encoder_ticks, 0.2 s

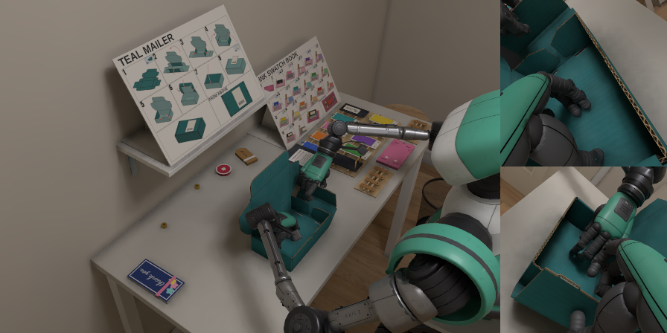R joints 57 46 -55 92 102 -69 -59, 482 -109 85, 0 14 -99, -1 99 14, 28, tips 16 17 107, 16 76 108, 6 44 75, -10 40 66, -21 39 60. L joints 46 28 -45 88 75 -76 -53, 483 51 17, 0 0 -100, 0 100 0, 49, tips 15 -15 125, 24 -80 126, 6 -78 125, -10 -40 66, -21 -39 60. Torso joints 254. Base. Camera -14 855 1112, 47 -60 -64, -80 -60 -1
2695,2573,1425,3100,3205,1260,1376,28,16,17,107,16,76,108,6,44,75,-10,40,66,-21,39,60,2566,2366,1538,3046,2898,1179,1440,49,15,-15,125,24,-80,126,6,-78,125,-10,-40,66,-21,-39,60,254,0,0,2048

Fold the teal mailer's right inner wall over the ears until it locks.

2695,2527,1433,3095,3211,1280,1397,27,16,17,107,16,76,107,6,43,74,-10,40,67,-21,39,59,2559,2362,1533,3029,2893,1189,1426,34,14,-22,124,23,-76,125,6,-79,125,-10,-40,66,-21,-39,60,254,0,0,2048
